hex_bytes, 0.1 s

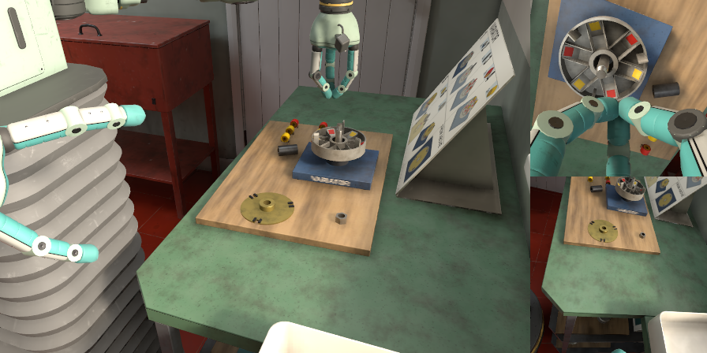R -183 208 362, 48 45 75, 78 18 -60, 142, tips 0 -82 147, 71 41 147, -71 41 147. L 122 312 827, 0 100 0, -86 0 -51, 0, tips 0 8 147, 7 -4 147, -7 -4 147. Base. Camera 1323, -1 52 85, 100 3 0

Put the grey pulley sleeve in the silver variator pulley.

80080080080080080000080080080080080080080080080077783A889878844702D628008468068647C38047997C3804800800800
